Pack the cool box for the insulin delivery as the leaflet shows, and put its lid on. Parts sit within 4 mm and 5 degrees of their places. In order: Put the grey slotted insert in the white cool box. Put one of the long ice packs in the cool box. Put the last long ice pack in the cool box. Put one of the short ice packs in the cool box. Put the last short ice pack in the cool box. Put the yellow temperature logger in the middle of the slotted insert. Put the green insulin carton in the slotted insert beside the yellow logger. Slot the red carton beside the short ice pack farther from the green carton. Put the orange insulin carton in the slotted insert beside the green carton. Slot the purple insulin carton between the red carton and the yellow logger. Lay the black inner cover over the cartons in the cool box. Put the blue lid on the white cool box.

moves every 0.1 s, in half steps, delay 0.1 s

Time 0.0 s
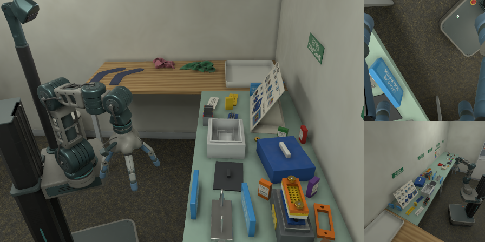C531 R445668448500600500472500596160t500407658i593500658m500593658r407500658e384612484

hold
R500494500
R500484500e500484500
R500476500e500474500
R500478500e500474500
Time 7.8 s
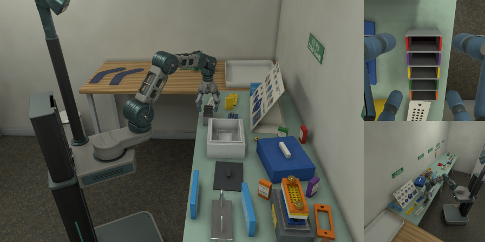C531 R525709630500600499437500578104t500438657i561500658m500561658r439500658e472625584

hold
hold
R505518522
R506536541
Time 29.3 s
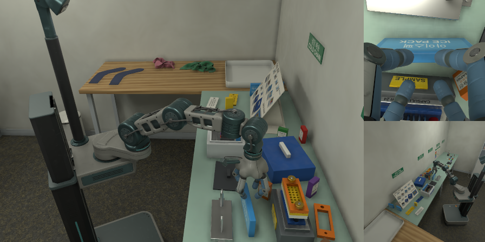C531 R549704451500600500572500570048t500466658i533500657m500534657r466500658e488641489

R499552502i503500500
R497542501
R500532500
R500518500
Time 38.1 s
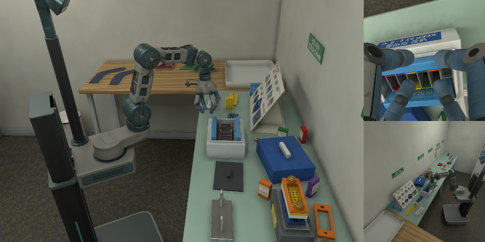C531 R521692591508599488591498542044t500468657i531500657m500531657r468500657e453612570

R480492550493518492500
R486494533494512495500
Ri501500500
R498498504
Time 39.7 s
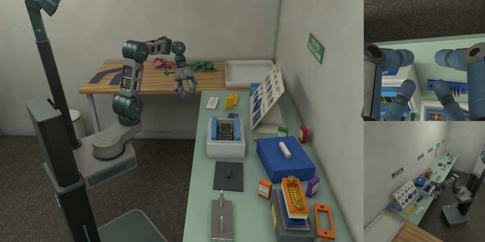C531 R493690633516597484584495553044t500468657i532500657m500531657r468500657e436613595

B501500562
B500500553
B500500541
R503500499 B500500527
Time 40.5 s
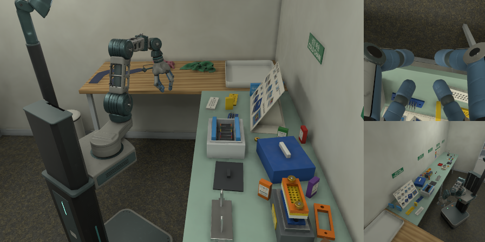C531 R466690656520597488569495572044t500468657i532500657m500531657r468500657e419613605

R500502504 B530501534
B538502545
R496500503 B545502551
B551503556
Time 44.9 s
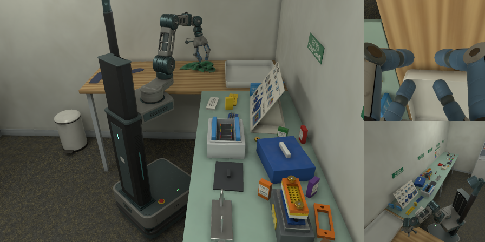C531 R532690772517597485582495557044t500468657i532500657m500531657r468500657e476613732

B521498415
B521498418
B520498421
B519498425
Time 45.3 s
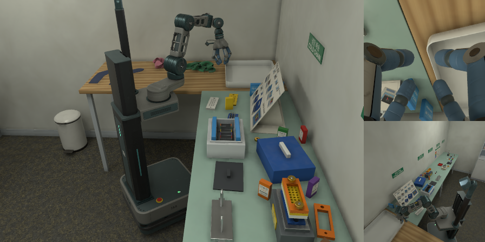C531 R563690749512597481594495535044t500468657i532500657m500531657r468500657e499613723

B518498430
R499500502 B517498435
B515498440
B514498446
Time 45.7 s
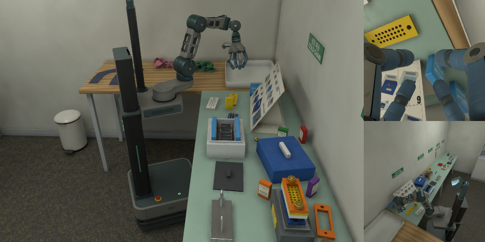C531 R584690723508597479599495514044t500468657i532500657m500531657r468500657e516613712

B513498452
B511498459
R499500502 B509499465
B508499471
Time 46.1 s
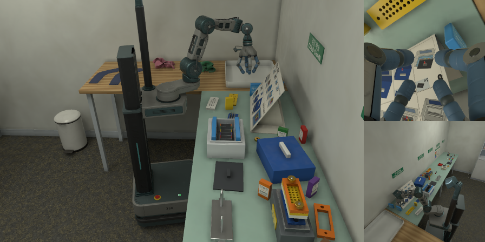C531 R596690702505597478600495499044t500468657i532500657m500531657r468500657e527613701

B507499477
B505499483
R499500502500498500500 B503499489
B501499495
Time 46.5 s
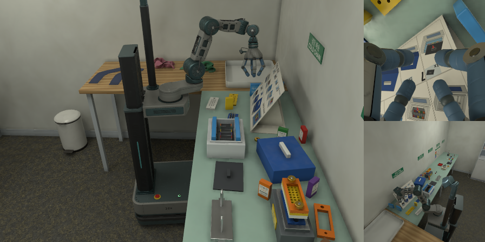C531 R601690692503597478599495491044t500468657i532500657m500531657r468500657e532613696

hold
hold
R501506516497514496500t500494500i505500500m500506500r494500500 B500500500
R505516531496528494500
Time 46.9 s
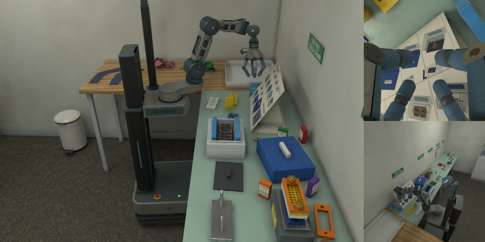C531 R601690691503597478599495491044t500468657i532500657m500531657r468500657e532613695

R507522548496538489500t500496500
R507524553495544487500i502500500
R506526556494548486500
R507526559494548486500
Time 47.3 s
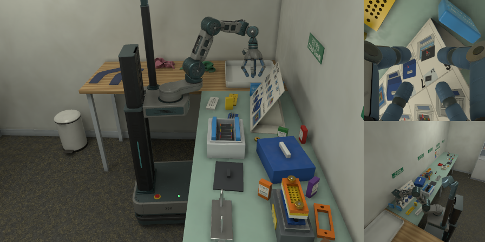C531 R602694699503597474593488466055t500463657i537500657m500537657r463500657e535616702

R507526557495546484500
R507524553495542484500
R506520546494538486500
R505518536496530489500
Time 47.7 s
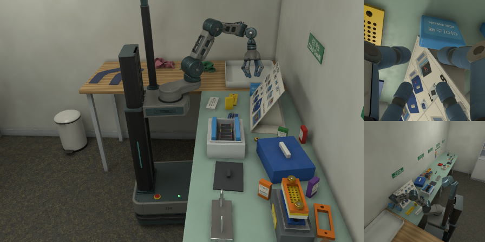C531 R604699711504595469575476438055t500463657i537500657m500537657r462500657e539621713

R503510521499516493500
hold
hold
R500500500500500500500
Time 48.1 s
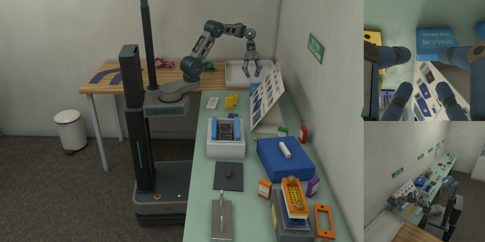C531 R605702716504594466564471429055t500463657i537500657m500537657r462500657e541624718

hold
hold
R519518485
R537538471
R537550469
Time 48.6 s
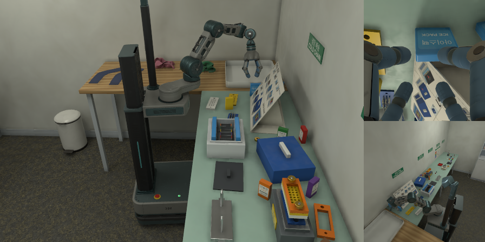C531 R606703715505594466564471429055t500463657i537500657m500537657r462500657e542624718

R526550479
R511546492500500500500
R504542497
R500524500
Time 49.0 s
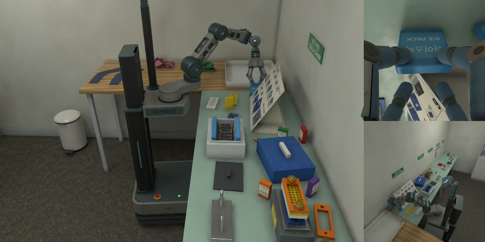C531 R612713710504594466564471428055t500463657i537500657m500537657r462500657e547628716

R500508500
hold
hold
hold
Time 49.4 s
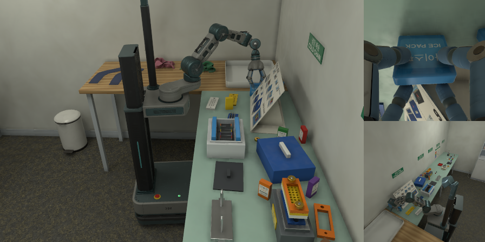C531 R612717711504594466564471428055t500463657i537500657m500537657r462500657e548629716

Rt500506500i495500500m500494500r506500500
Rt500512500i489500500m500488500r512500500
Rt500512500i489500500m500488500r512500500
Rt500512500i488500500m500488500r512500500
Rt500503498i497500498m500496498r504500498
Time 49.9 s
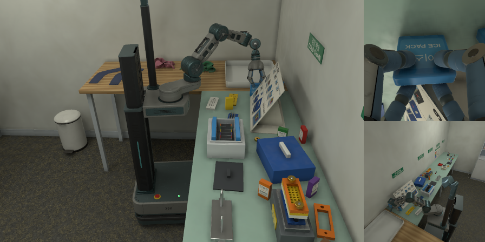C531 R612717711504594466564471428038t500472658i529500657m500529658r471500658e548629716

Rt500509495i487500494m500486493r514500493
Rt500515491i478500487m500476486r524500486
Rt500517491i475500487m500475486r526500486
R498496499t500516492m500477488r523500488
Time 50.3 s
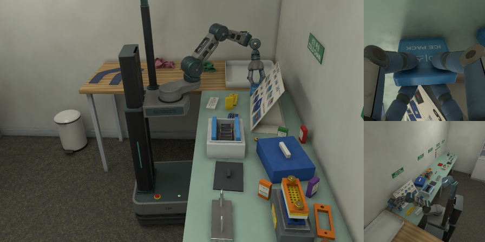C531 R612717711504594466564472428032t500474657i527500657m500525656r474500656e548629716

R500482500m500478489
R500466500
R500450500
R496444500
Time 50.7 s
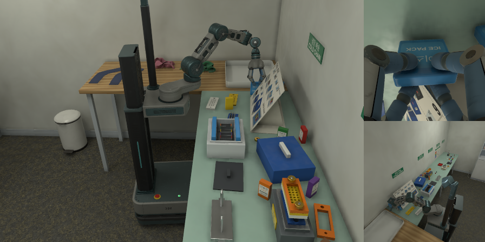C531 R612713711504594466564471428031t500475656i526500656m500525656r475500656e547628716

R480448495
R463458489500500500500
R446462482502498501500
R435462473
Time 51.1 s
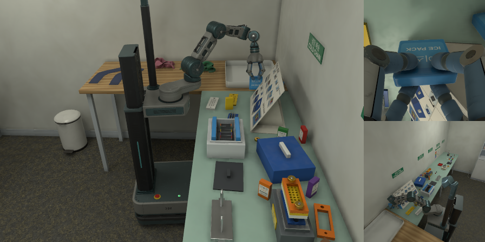C531 R608703709504594466564472428031t500475656i526500656m500525656r475500656e543624714

R434466454503500499500
R440470432503502499500
R446474411503504499500
R450476397501504498500
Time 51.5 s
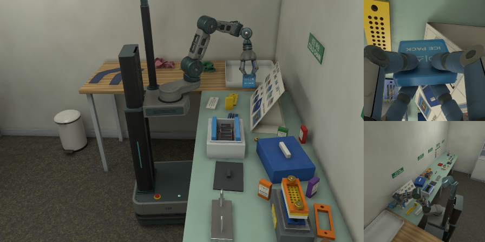C531 R595696700506595468564472428031t500475656i526500656m500525656r475500656e528613706

R455478393502504496500
R458480390502504496500
R462484387499506497500
R463486386499506497500
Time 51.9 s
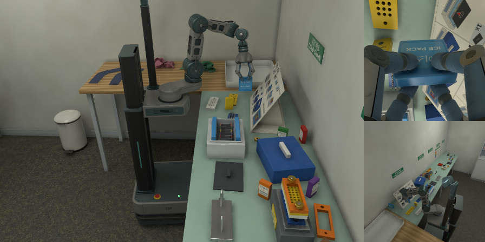C531 R585691678507595470561472426031t500475656i526500656m500525656r475500656e515609693

R465484387499504497500
R465484385499504497500i476499488r522499489
R466486387501504498500i476499487m501478489r522499489
R465486387501504498500i476499487m501478489r522499489
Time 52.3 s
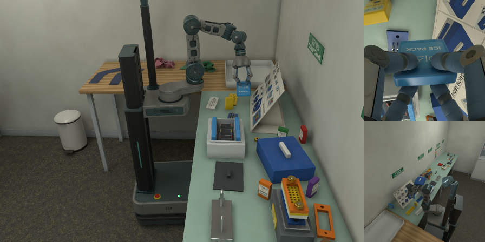C531 R578688654509595469558470424031t500475656i526500656m500525656r475500656e506608685

R463486386501502498500i476499487m501478489r522499489
R463486386501502498500i476499488m501478489r522499489
R465486387i476498488m501478489r522498489
R465488387500502500500i476498487m501478489r522498489
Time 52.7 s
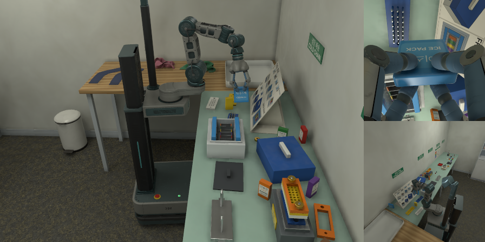C531 R570686630509595471557471423031t500475656i526500656m500525656r475500656e502609679

R462488387502500501500i476498487m501478489r522498489
R459488388501498503500i476498487m501479489r522498489
R459488388503498504500i476498487m501479489r522498489
R459490388503498504500i476498487m501479489r522498489
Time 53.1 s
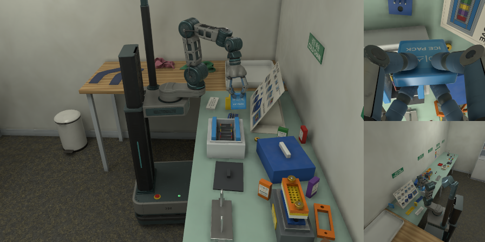C531 R562683606509596472557472423031t500475656i526500656m500525656r475500656e503609670

R459492388503496504500i476498487m501479489r522498489
R457494389503496504500i476498487m501479489r522498489
R456496391501496503500i476498487m501479489r522498489
R458500390501498503500i476498487m501479489r522498489
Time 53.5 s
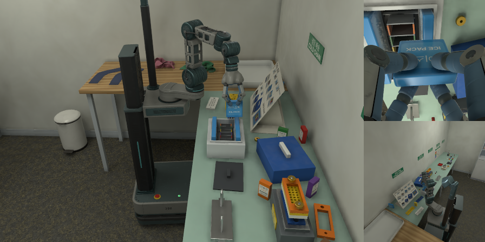C531 R553682582506597475560476424031t500475656i526500656m500525656r475500656e507608656

R458504395501498503500i476498487m501479489r522498489
R461508403501498503500i476498487m501479489r522498489
R465510418i476498487m501479489r522498489
R471510437500500500500i476498487m501479489r522498489
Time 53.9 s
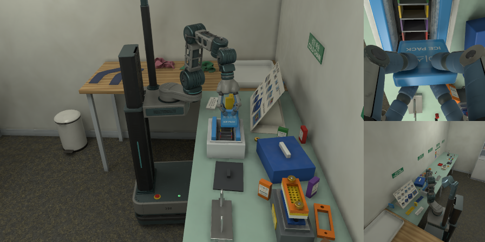C531 R544683560505597476562479424031t500475656i526500656m500525656r475500656e509609639

R484506465i476498487m501479489r522498489
Ri476497487m501479489r522497489
R502498501i476497487m501479489r522497489
Ri476497487m501479489r522497489
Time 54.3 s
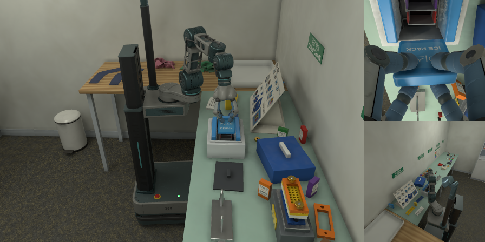C531 R540684551505597477562479424031t500475656i526500656m500525656r475500656e509610632

Ri476497487m501479489r522497489
R499506502502500501500i476497487m501479489r522497489
R501520503504502500500i476497487m501479490r522497489
R501540503504504500500i476497487m501479490r522497489
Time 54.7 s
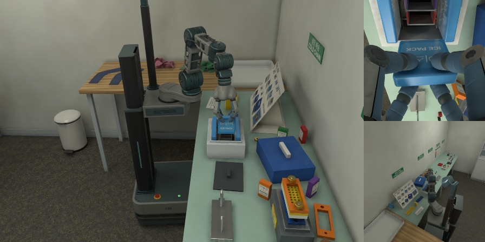C531 R540685551504597477562479424031t500475656i526500656m500525656r475500656e509611632

R500556500i476497487m501479490r522497489
R499560502i476497487m501479489r522497489
R500556500i476497487m501479489r522497489
R499546497497500501500i476497487m501479490r522497490
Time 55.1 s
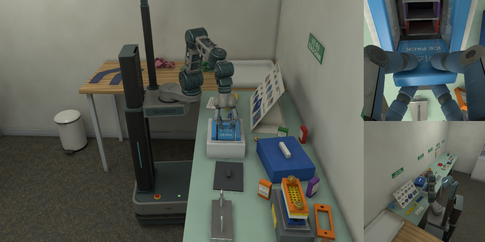C531 R541695551504598479561481423031t500475656i526500656m500525656r475500656e511612629

R499540497496500500500i476497487m501479490r522497490
R499534497i476497487m501479490r522497490
R498530499i476497487m501479490r522497489
R500524500i476497487m501479490r522497489
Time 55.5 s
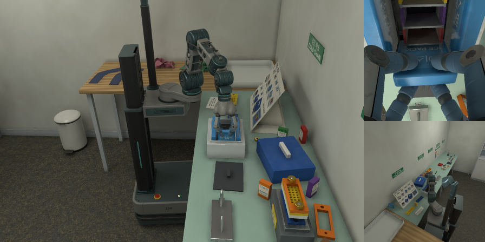C531 R541705551504597477561480423031t500475656i526500656m500525656r475500656e512613626

R500520500i476497487m501479490r522497489
R500518500502500501500i476497487m501479490r522497489
R501514498504498500500i476497487m501479490r522497489
R501508498i476497487m502479490r522497489
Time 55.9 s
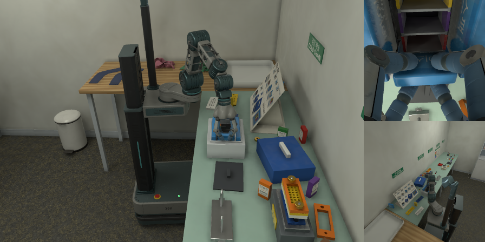C531 R540710551504597478561480423031t500475656i526500656m500525656r475500656e513613625

Ri476497487m502479490r522497489
Ri476497487m502479490r521497490
Ri476497487m502479490r521497490
Ri476497487m502479490r521497490
R500504500t500512495i481497491m501484493r516497493
Rt500504499i493499498m500494498r506499498
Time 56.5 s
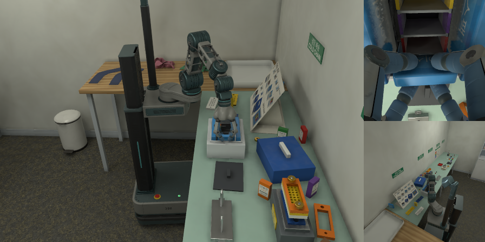C531 R541710551504598479561481423031t500475656i526500656m500525656r475500656e513614623

Rt500499500i501500500m500501500r499500500
Rt500497500i503500500m500503500r497500500
hold
R498502499
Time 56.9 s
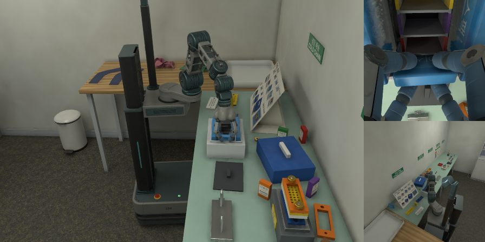C531 R541711551504598479561481423036t500473656i528500657m500528657r472500656e513614623

R498500499
R498484499
R498466499t500498501
R501450503500500500500t500499500
R504448506
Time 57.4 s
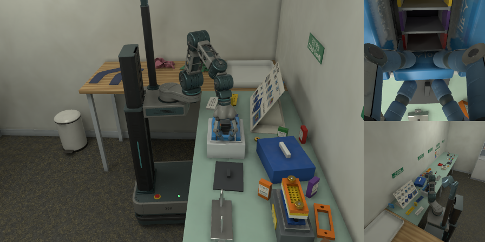C531 R540707551504598479561481423039t500471657i530500657m500528656r471500656e512613625

R513456524502498501500m500501500r499500500
R522466546503496499500t500499500i501500500m500502500r498500500
R531472573504494500500i502500501m500503501r497500501
R538474590505494498500t500498501
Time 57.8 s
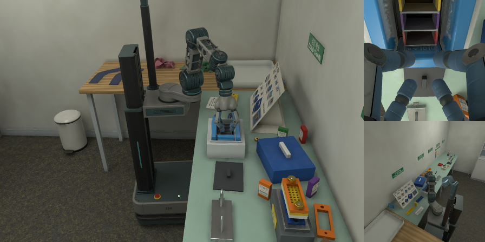C531 R543698556504598480562482424040t500470657i530500657m500529656r471500656e511611631

R543478602505494498500
R546482605505494498500
R550484607505494498500m500501500
R552486606505494498500
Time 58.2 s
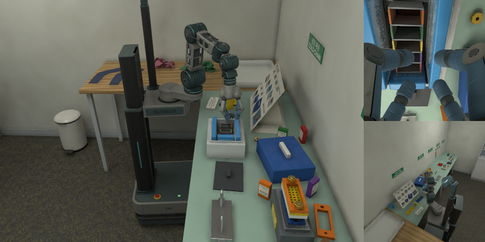C531 R552693576506598483565483426044t500468658i531500657m500531657r469500657e510609646

R552488606507496499500
R555490605
R555492605504498500500
R557494606505496498500
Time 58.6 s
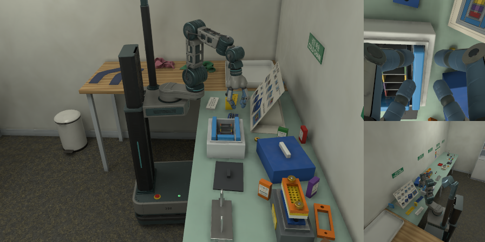C531 R563691599508599487567485427045t500468658i531500657m500532657r469500657e510608658

R555494605
R555494605505498498500
R553494609505498498500
R551494610504498497500
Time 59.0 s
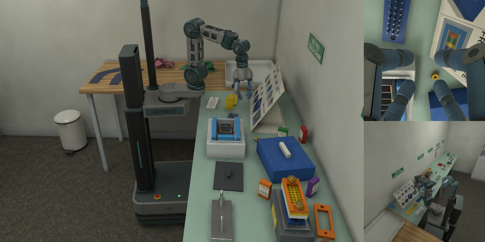C531 R575689622509599490568486428045t500468658i531500657m500532657r469500657e510608667

R549494609504498497500
R546496610504498497500
R546496610504498497500
R545494612504498497500
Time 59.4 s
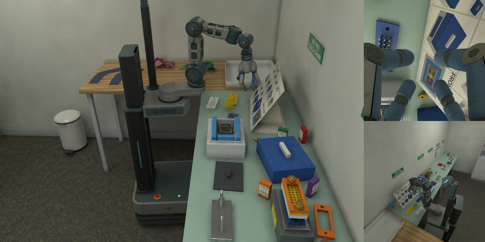C531 R585688645510599492569487429045t500468658i531500657m500532657r469500657e512608674

R545494612504498497500
R543496611504496497500
R543496611504496497500
R543496613504498497500
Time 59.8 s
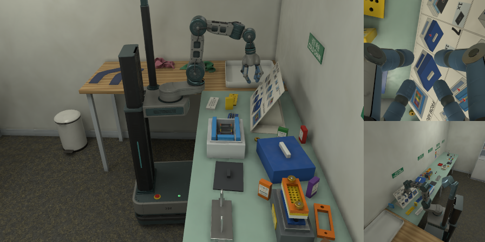C531 R595687669512599494570487430045t500468658i531500657m500532657r469500657e517608680

R545496612504498496500
R549498609504498496500
R555500605504496497500
R559502601504496497500
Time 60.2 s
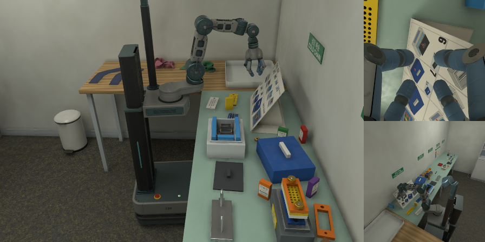C531 R604686693514599497571488430045t500468658i531500657m500532657r469500657e525610688

R563504585504496496500
R566506566506496496500
R571512537505496498500
R577520516505494498500
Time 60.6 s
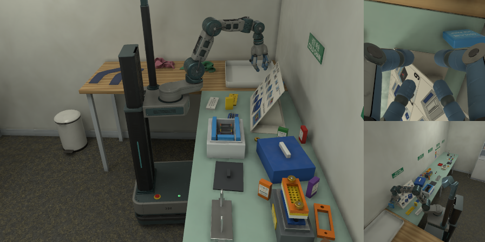C531 R617687711515599500572489432045t500468658i531500657m500532657r469500657e538616696

R580532506506494496500
R578544505506494496500
R561554512
R543554517504498497500
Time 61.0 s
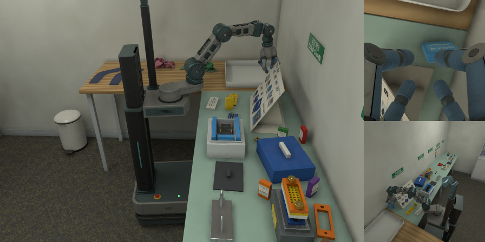C531 R633693715516599504575491435045t500468658i531500657m500532657r469500657e553626697

R522534511
R508512502
hold
hold
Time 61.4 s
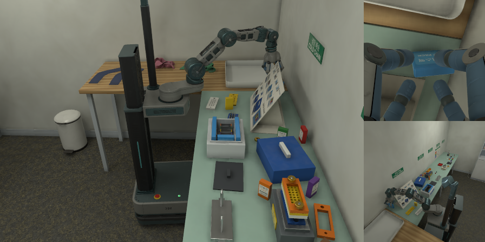C531 R639701718516599505576491435045t500468658i531500657m500532657r469500657e558632697

hold
hold
hold
R501500498
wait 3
R518516482t500495500i506500500m500506500r494500500
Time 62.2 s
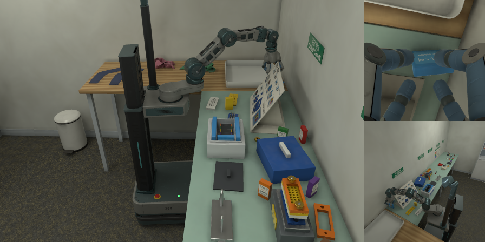C531 R639701717517598505575491435045t500468658i531500657m500532657r469500657e558632697

R537534465502500501500
R538546463
R527548478502500501500t500498500m500502500
R511546492
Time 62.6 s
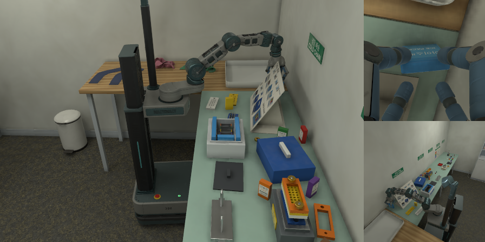C531 R645708711516599506575492435055t500463658i537500658m500537657r463500657e564638694

R504542497
R501526498
R500508500
hold
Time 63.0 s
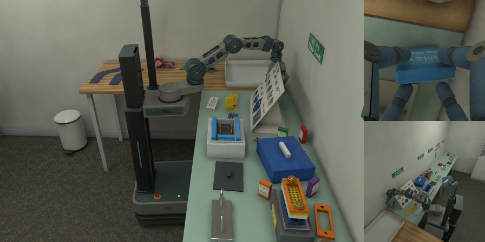C531 R646715711516599506576492435056t500462658i537500658m500538657r463500657e566641693

hold
hold
Rt500513500i488500500m500488500r511500500
hold
Rt500513500i488500500m500488500r511500500
